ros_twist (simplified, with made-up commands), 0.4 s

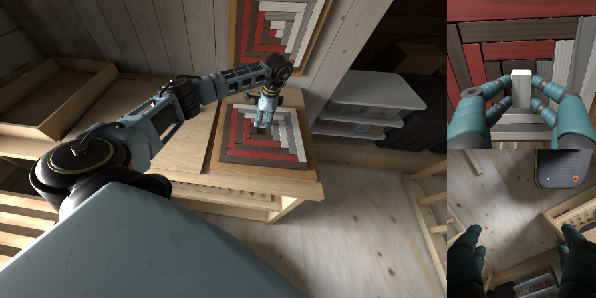R 310 -350 210, 0 0 -100, 0 100 0, 112, tips 19 -66 131, 19 66 131, -19 66 131, -19 -66 131. L 580 206 79, -2 0 -100, 88 48 -2, 24, tips 18 20 131, 19 -20 131, -19 -20 131, -19 20 131. Base. Head 38 55. Camera 113 46 553, 45 35 -82, 61 -79 0

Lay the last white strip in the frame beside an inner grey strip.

right_twist: {linear: {x: 0.000, y: 0.000, z: 0.000}, angular: {x: 0.00, y: 0.00, z: 0.00}}
right_gripper: {position: 0.112}
right_thumb: {thumb_x: 0.000, thumb_y: 0.000, thumb_z: 0.000}
right_index: {index_x: 0.000, index_y: 0.000, index_z: 0.000}
right_middle: {middle_x: 0.000, middle_y: 0.000, middle_z: 0.000}
right_ring: {ring_x: 0.000, ring_y: 0.000, ring_z: 0.000}
left_twist: {linear: {x: 0.023, y: -0.013, z: 0.000}, angular: {x: 0.00, y: 0.01, z: 0.04}}
left_gripper: {position: 0.009}
left_thumb: {thumb_x: 0.000, thumb_y: 0.000, thumb_z: 0.000}
left_index: {index_x: 0.000, index_y: 0.000, index_z: 0.000}
left_middle: {middle_x: 0.000, middle_y: 0.000, middle_z: 0.000}
left_ring: {ring_x: 0.000, ring_y: 0.000, ring_z: 0.000}
cmd_vel: {linear: {x: 0.000, y: 0.000}, angular: {z: 0.000}}
head: {pan: 0.00, tilt: 0.00}
